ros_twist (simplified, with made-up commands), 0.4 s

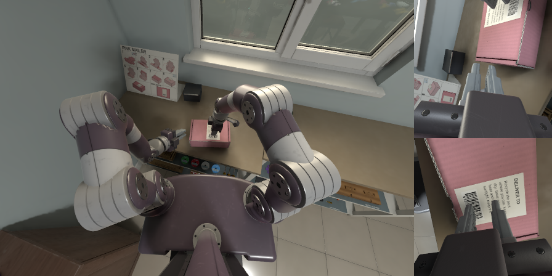R 424 -14 107, 7 14 -99, 100 -4 6, 28. L 373 149 156, 74 -47 -49, -55 0 -83, 12. Base. Camera 6 4 763, 49 2 -87, 5 -100 0

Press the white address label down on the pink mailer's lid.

right_twist: {linear: {x: -0.007, y: 0.002, z: -0.049}, angular: {x: 0.00, y: 0.00, z: 0.00}}
right_gripper: {position: 0.028}
left_twist: {linear: {x: 0.001, y: -0.001, z: 0.000}, angular: {x: 0.00, y: 0.00, z: 0.00}}
left_gripper: {position: 0.012}
cmd_vel: {linear: {x: 0.000, y: 0.000}, angular: {z: 0.000}}
